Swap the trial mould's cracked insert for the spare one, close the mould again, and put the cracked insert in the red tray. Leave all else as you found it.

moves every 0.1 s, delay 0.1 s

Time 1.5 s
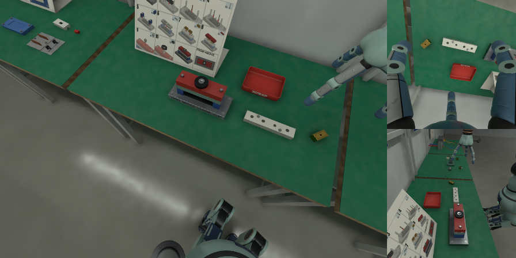C566 R583579303500600500425500567142t500418647i571541647m429541647e555510220

hold
B504503506
B512509521
B520515536
B524518542
B520515535
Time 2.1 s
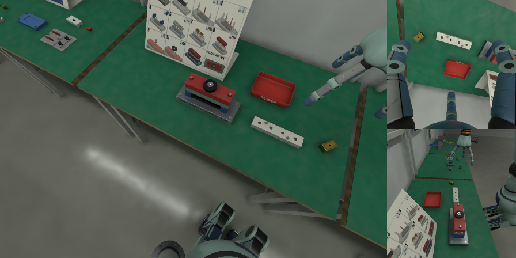C566 R583579303500600500425500567142t500418647i571541647m429541647e554510220

B510507517
hold
hold
hold
hold
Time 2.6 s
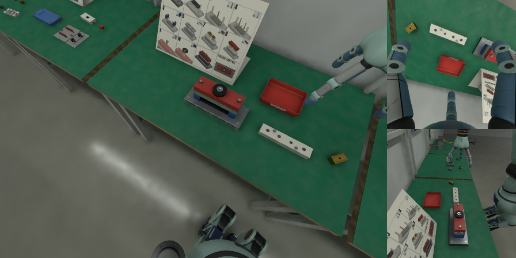C566 R583579303500600500425500567142t500418647i571541647m429541647e555510220

hold
hold
R490504507500506500500
R479509515500513500500
R470513521500518500500
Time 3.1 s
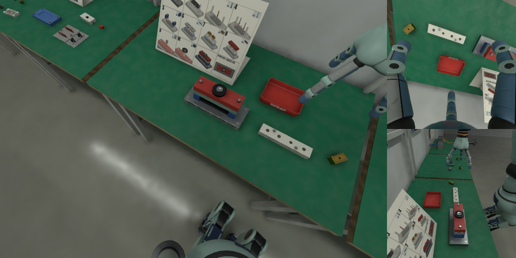C566 R578581306500600500432500573142t500418647i571541647m429541647e554510222

R464515524500522500500
R461516526500524500500
R460517527500525500500
R459517527500525501500
R459517528501525501500
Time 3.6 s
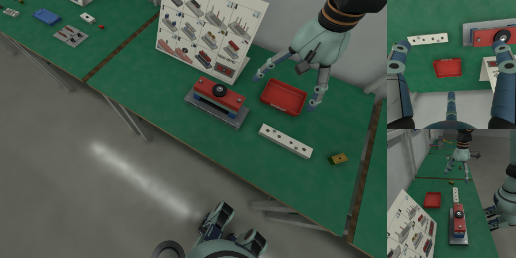C566 R557590320501600499471501596142t500418647i571541647m429541647e551515234

R460517528501525500500
R460517528501525500500
R460517528501525501500
R461518526501524501500
R464522524501523501500
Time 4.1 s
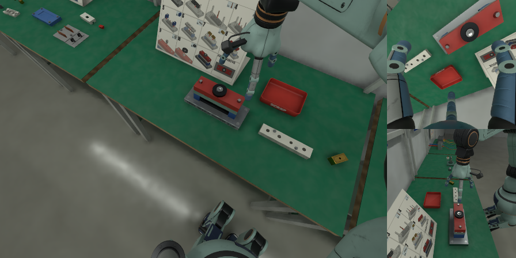C566 R535600335501600500517500598142t500418647i571541647m429541647e544523249

R470526521500522500500
R480529514500519500500
R489529508501516501500
R494524503501513501500
R498518501501509500500
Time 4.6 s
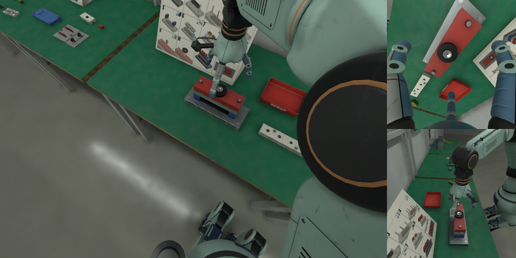C566 R525614342500600499550500587142t500418647i571541647m429541647e539531258

R500510500
R500503500500501500500
R500500500
hold
R500502500
R501509498
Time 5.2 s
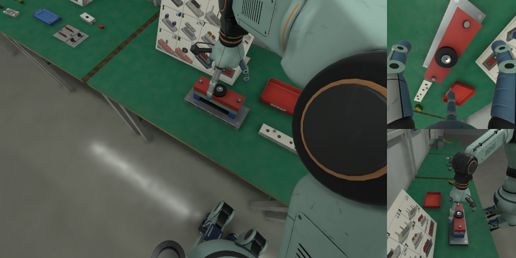C566 R525617342500600500553500585142t500418647i571541647m429541647e539532259

R502518497
R502523498
R501524499
R500520499
R500515499
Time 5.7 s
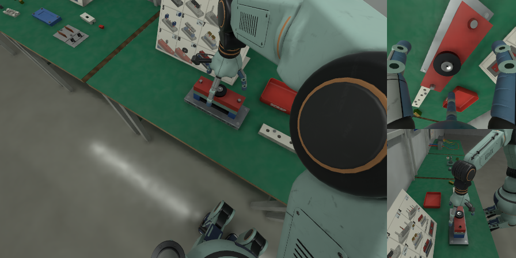C566 R525627341500600500553500585142t500418647i571541647m429541647e539534261

R500508500
hold
hold
hold
Rt500503500i495497501m505497501
Rt500519506i480488506m520488506
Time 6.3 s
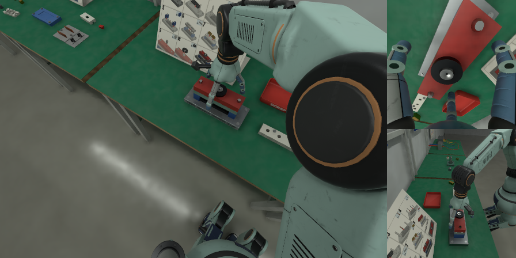C566 R525630341500600500553500585142t500419647i569540647m431540647e539534261

Rt500533508i478487506m522487506
Rt500533506i478487504m522487504
Rt500533501i477487501m523487501
Rt500523499i478487499m522487499
Rt500519496i478487497m522487497
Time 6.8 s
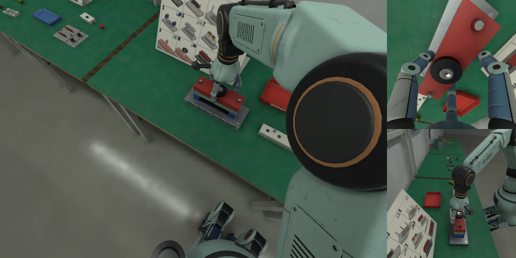C566 R525630341500600500553500585074t500458655i539525653m461525653e539534261

Rt500527494i480484496m520484496
Rt500536490i483480495m517479495
Rt500536490i486475494m514474494
Ri487473494m513473494
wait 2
R500498500
R500495500
R500489500
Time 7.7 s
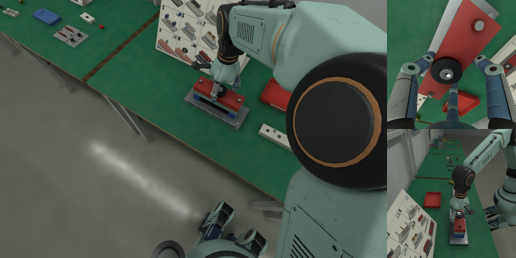C566 R525630341500600500553500585065t500459654i532525652m468525652e539534261

R500482500
R500476499
R501470499
R504466494
R508467487
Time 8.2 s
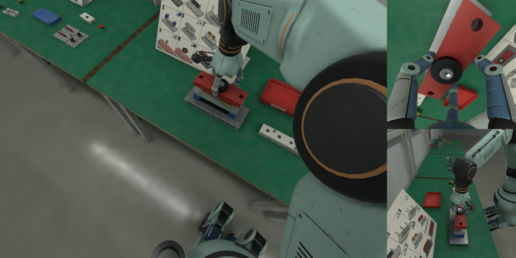C566 R525619340500600500553500585065t500459654i532525652m468525652e540530257

R517477474
R524489463
R527495458
R528497457
R528499457
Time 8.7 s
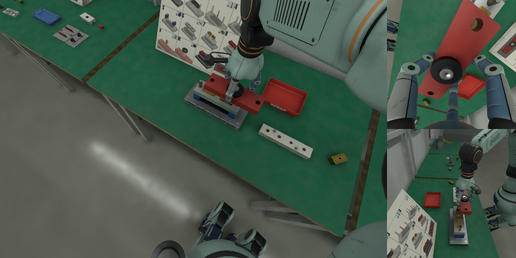C566 R537612323500600501553499585065t500459654i532525652m468525652e547517240

R527499457499501500500
R527499457
R527499457
R527500458
R527504459
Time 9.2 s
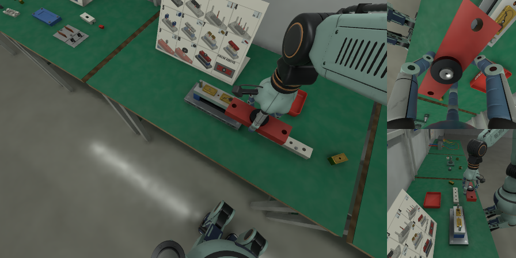C566 R552613300500600501553500585065t500459654i532525652m468525652e551509220

R523516466
R517530474
R509541486
R503545495
R501544499
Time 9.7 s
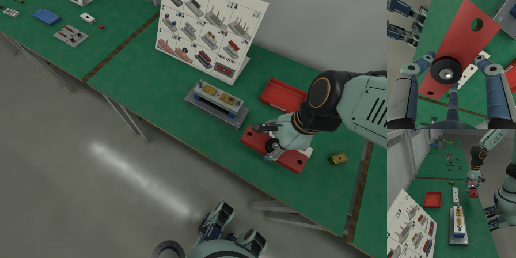C566 R561628286500600500553500584065t500459654i532525652m468525652e553510221

R500539500
R500531500
R500524499
R500517499
R500511500
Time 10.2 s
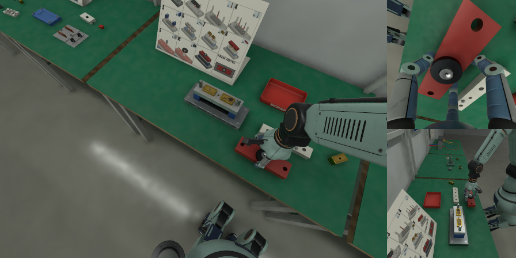C566 R561648286500600500553500585065t500459654i532525652m468525652e556516234

R500504500
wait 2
R500503500t500520494i486480495m514480495
Rt500505498i499487499m501487499
Rt500481499i518504500m482505500
Rt500468496i535516496m465516496
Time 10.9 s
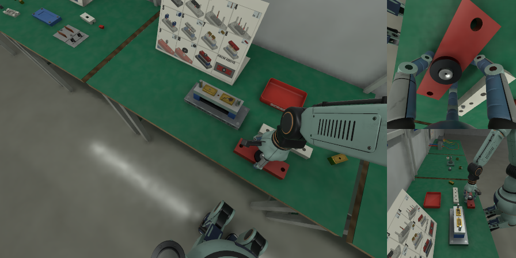C566 R562650286500600500553500585066t500455653i532523652m468523652e556516235

Rt500466494i538518494m463518494
Rt500477494i527514494m475513494
hold
hold
hold
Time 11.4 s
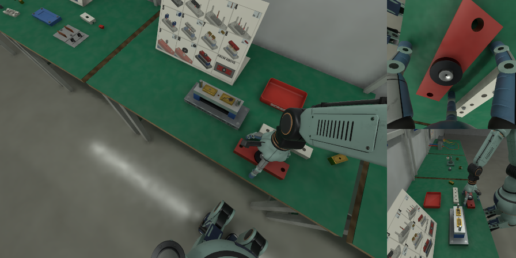C566 R561650286500600500553500585142t500418647i570541647m430541647e556516235

hold
R500487500t500513500i490494500m510494500
R500474500
R499463499t500511499i491495499m509495499
R499455501t500507499i491495499m508495499
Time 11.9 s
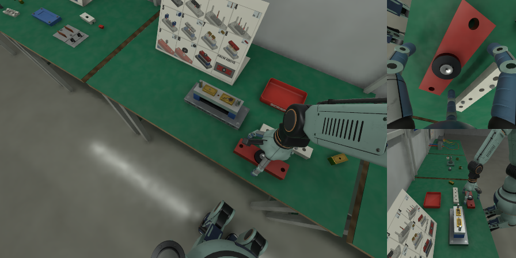C566 R561643286500600500553500585125t500429647i561535647m439535647e554512228

R497453506t500506500i490494500m509495500
R493456513t500505500i490494500m510494500
R486467525t500505500i489494500m510494500
R480478536t500507500i490494500m510494500
R477490542t500508500i490494499m510494500
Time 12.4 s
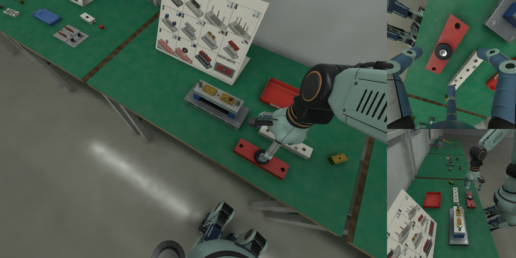C566 R557621294500600500554500584097t500439646i546527647m453527647e551510223

R476497544t500509500i490494495m510494496
R475500543t500509500i490494491m510494492
R475501543t500509500i490494488m511494487
R476501543t500511495i496497494m505498494
R476501543t500512492i497498496m504498495
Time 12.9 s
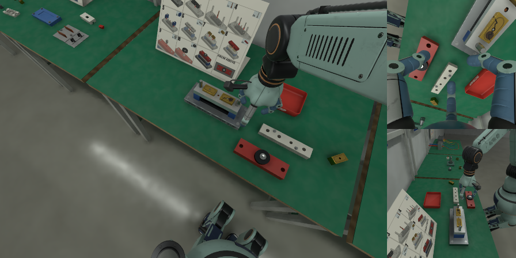C566 R543619318500600499553501585061t500453646i530517636m470517636e548518242

R477504541t500511489
R480508536t500506494
R487517523t500503496
R494525511t500502497
R498523504t500504501i494497497m506496497
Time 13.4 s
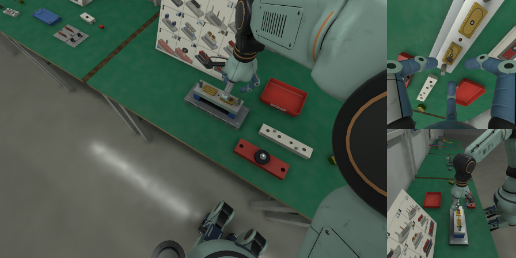C566 R533625335500600499553501584050t500466635i528516634m472516634e543529256

R500517501t500499502i500500499m500500499
R500510499t500501499i499500500m500500499
Rt500500497i503502501m497502501
R500500500t500500498
hold
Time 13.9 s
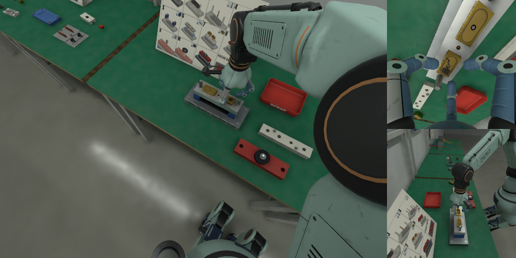C566 R533631336500600500553500585048t500468633i528516633m472516633e543530258

hold
R501502499
R501504499
R500505500
R500506500
R500505500
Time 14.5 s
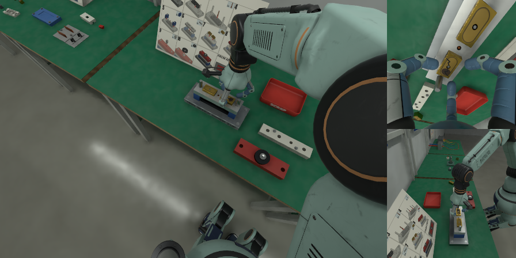C566 R533633336500600500553500585049t500468633i528516633m472516633e543531258

R500505500
R500505500
R500505500
R500504500
R500504500
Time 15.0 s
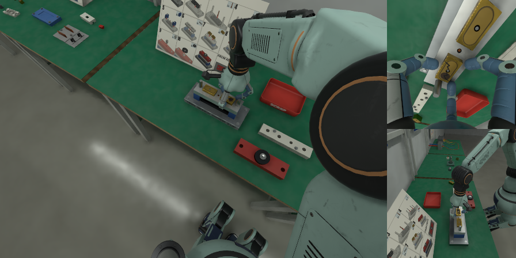C566 R533635336500600500553500585049t500468633i528516633m472516633e543532259

R500505500
R500500500i500500501
hold
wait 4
Rt500505500i495497500m505497500
hold
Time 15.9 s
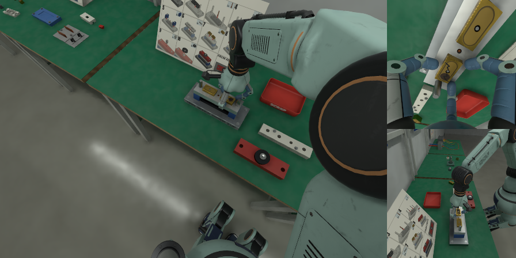C566 R533635336500600500553500585049t500468633i528516633m472516633e543532259

Rt500503499
Rt500504500i495497500m505497500
Rt500507500i495497500
R500501499t500501500i499500500m505497500
Rt500500499i501500499m505496499
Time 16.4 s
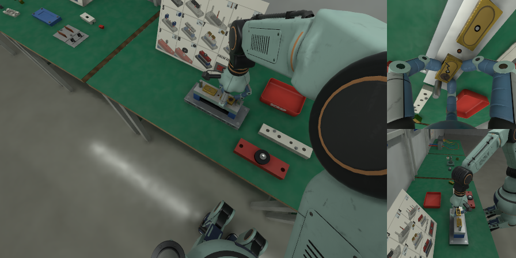C566 R533635336500600500553500585035t500474634i521513633m478514633e543532259

Rm505496499
R500501500m505496499
hold
Rm505496499
hold
R499502500m504495499
Rt500502499i499499500m501497499
Rt500505498i496498498m504496497
Rt500507497i494496497m506494495
R499501500t500507497i493496497m508493495
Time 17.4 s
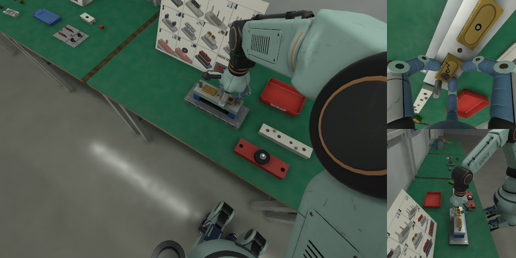C566 R533636336500600500553500585032t500473633i521513632m483513633e543532259

Ri495496497
Ri497496498m505492496
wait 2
R500500500
hold
R501497500
R501495500i499495499m503491497
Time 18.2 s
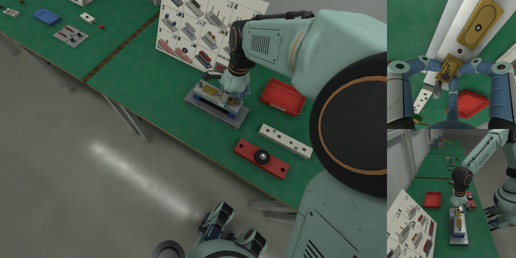C566 R533635335500600500553500585029t500474633i518512631m486512632e543532259

R500490500
R500486500
R500482500
R500478500
R503472499
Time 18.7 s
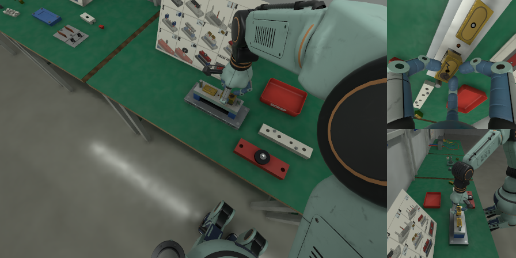C566 R533627335500600500553500585028t500473633i518512631m486512632e543529256

R509469497
R525475493
R541486488t500507496i500496498m501492496
R549495486
R550498486
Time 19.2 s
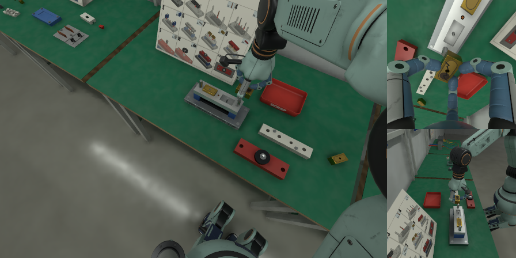C566 R549617331500600500553500585029t500473633i518512631m486511632e549524249

R551500486
R551500485
R550500485i501496499m501492497
R550500486
R551500486
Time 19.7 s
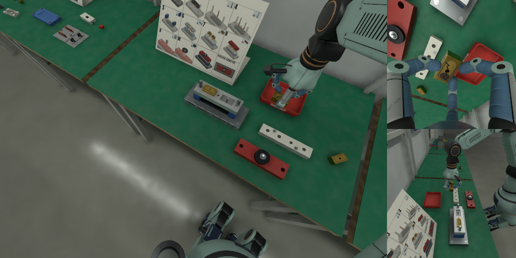C566 R578618323500600500553500585029t500473633i519511631m486511632e559522244

R551500485
R550500485
R551500486
R551500486
R551502486
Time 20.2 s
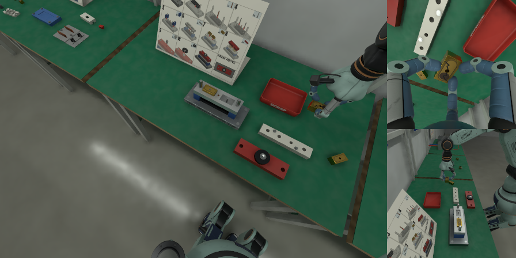C566 R606618315500600500554500584029t500473633i519511631m486511632e569524242

R549509486
R544518488
R531532492
R519543495
R508546497
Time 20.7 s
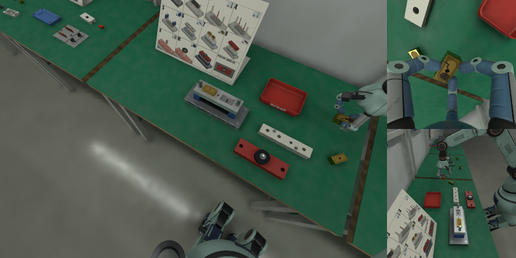C566 R626632310500600499554501584029t500473633i519511631m486511632e579533246

R502543500
R499536500
R499529500
R499520500
R500513500
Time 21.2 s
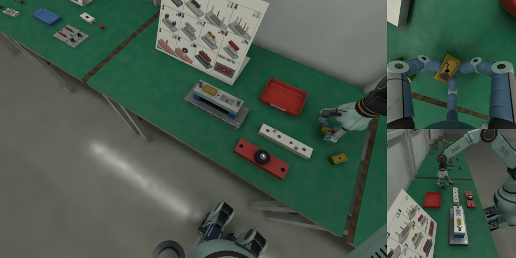C566 R627650309500600499554500584029t500473633i519511631m485511632e583540251

R500506500
hold
Rt500508496i501496500
hold
R499501500t500506497i501497500m502496498
Rt500502499i500499500m500498499
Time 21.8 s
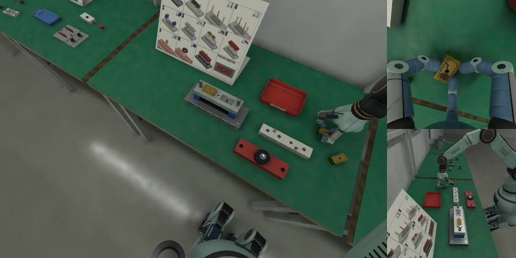C566 R627652309500600500553500584029t500472632i519511631m485511632e584540251

R500499500t500499500i501500500m499500500
R500497501t500497500i503502500m497502500
R500494500t500495500i505503500m495503500
R500485500500499500500t500494502i508504502m488506501
R500476498500496500500t500498501m490504501
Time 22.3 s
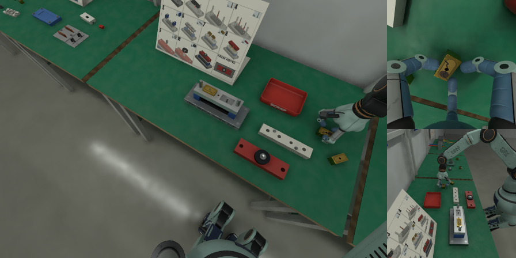C566 R627649309500600500553500585041t500467633i523514631m479514632e583539250

R501471488500483500500t500501500
R502472475500470500500i502501501
R503483465500465501500
R504495459500464501500m499500500
R504503461500467500500
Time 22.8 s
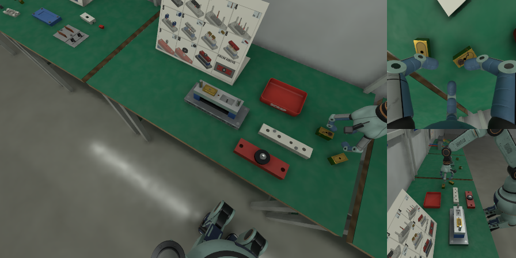C566 R628638295500600501504499600048t500467633i527516633m473516633e580528239

R503507468499472500500
R502511478499481500500
R502512487499491500500
R501508495500497500500
R500503498500499500500
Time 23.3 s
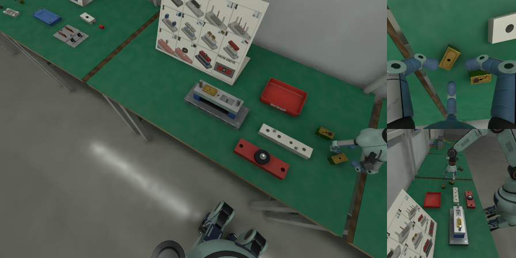C566 R629643284500600500474500597048t500468633i527516633m472516633e580526236

hold
hold
R500507501500499500500
R500514501
R500517500500499500500
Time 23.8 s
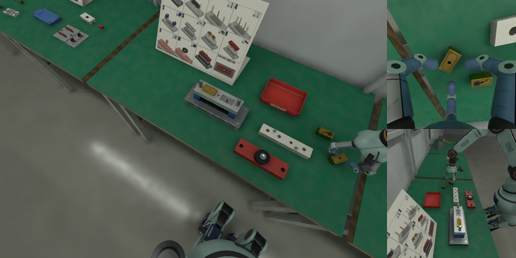C566 R629646285500600500473500596048t500468633i527516633m472516633e581527237

R500516500500499500500
R500513500
R500510500
R500506500
hold
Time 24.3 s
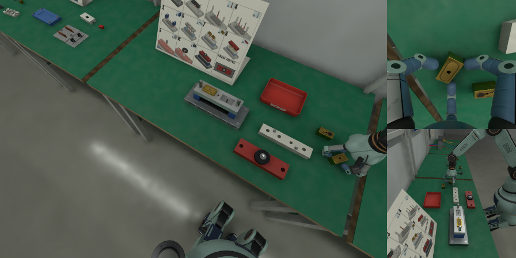C566 R629652284500600500472500596048t500468633i527516633m472516633e583530239

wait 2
Rt500505500i496497500m504497500
hold
Rt500504499i495497499
Rt500507499i500500499m500500499
hold
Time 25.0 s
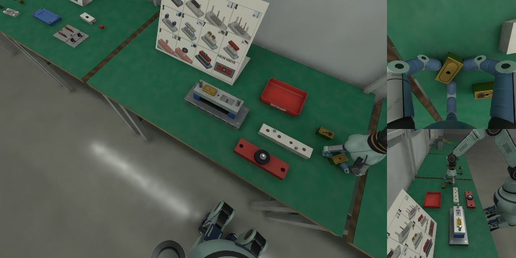C566 R629652284500600500472500596039t500473633i524514633m475515633e583530239

Rt500501499i498499499m503498498
Rt500502498i494495497m507495497
Rt500505497i490493496m510493496
Rt500507497i491494496m509494496
Rt500508496m506495497
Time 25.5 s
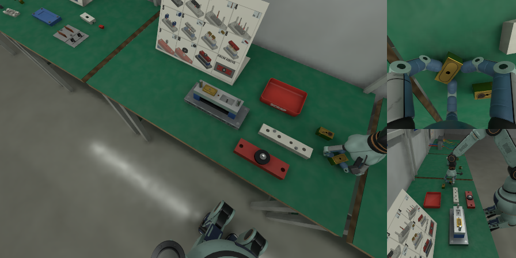C566 R629652284500600500472500596032t500474633i518513631m481513631e583530239

Ri496494498
Rm503494498
Ri498493498m502494498
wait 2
R500486500
R499471500m502493498
R493460504500504500500
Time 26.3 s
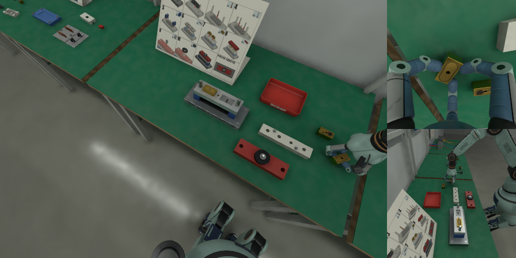C566 R629646284500600500472500596031t500475633i518513631m482513631e581527237

R484458508500509500500
R471467515499511500500i499492498m501493498
R461479521499511500500
R455485525500512500500
R454488525500512500500
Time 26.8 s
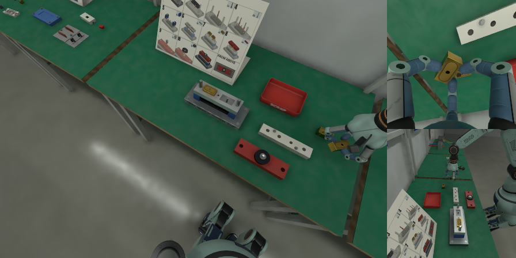C566 R612631293501600500492500600030t500474633i518512632m482513631e570520233

R454489524500512501500
R454489524500512501500t500509495i500493497m500493498
R454489525500512500500
R454489525501511500500
R455489524501511501500
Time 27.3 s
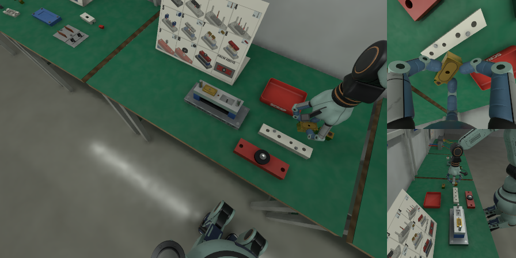C566 R587625307501600500514500599031t500474633i518512631m482512632e561518236

R455489524500512501500
R455489525500512501500
R454491525500511501500
R454492525501512501500
R454495525501512500500
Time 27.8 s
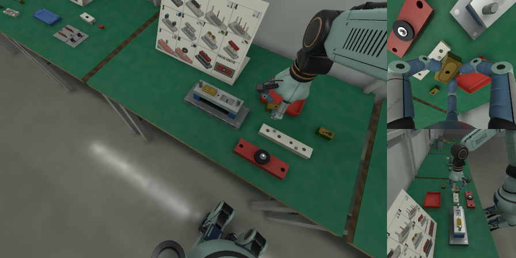C566 R561620321501600500537500593031t500474633i518512631m482512632e553519242

R454497525500511500500
R454499525500511501500
R457501523500509501500i500493499m499493499
R461504521501506501500
R474514514501503500500
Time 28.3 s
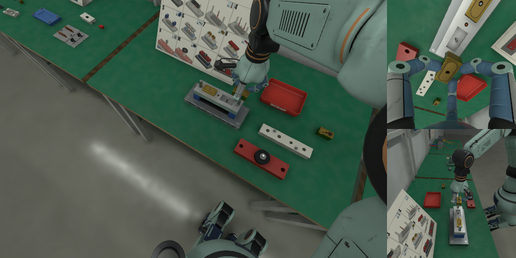C566 R537620333501600500553500585031t500474633i518512632m481512632e545526252

R487522507t500508496i495495496m505496495
R496522503500500501500
R499516501
R500508500m503495497
hold
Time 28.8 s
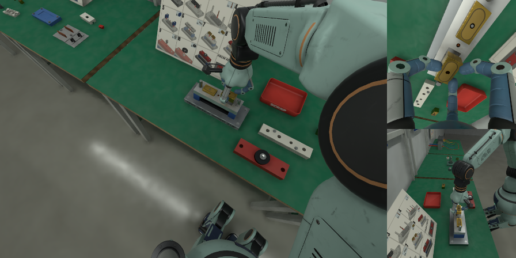C566 R533629336500600500553500585029t500474633i517513631m483513630e543530257

hold
hold
R500500500501500500500i497494497m502495499
hold
R499502500501500500500
R499505500
